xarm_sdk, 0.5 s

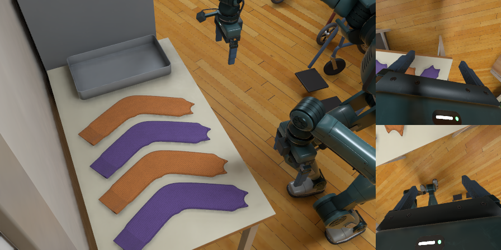R 491 -300 939, 0 0 -100, 0 -100 0, 110. L 482 159 922, 0 0 -100, 0 100 0, 110. Base. Camera 892 594 1784, -18 -58 -79, -96 29 0
right.set_servo_cartesian([490.8, -300.2, 938.9, 180.0, -0.2, 0.0])
right.set_gripper_position(850)
left.set_servo_cartesian([481.9, 158.9, 922.4, -180.0, 0.2, -180.0])
left.set_gripper_position(850)
base.move(0.0, 0.0, 0.0)

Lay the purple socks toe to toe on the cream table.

right.set_servo_cartesian([492.0, -300.8, 937.7, 180.0, 0.0, -0.1])
left.set_servo_cartesian([483.1, 158.4, 921.5, -180.0, 0.0, -180.0])
base.move(112.0, -11.9, -0.3)
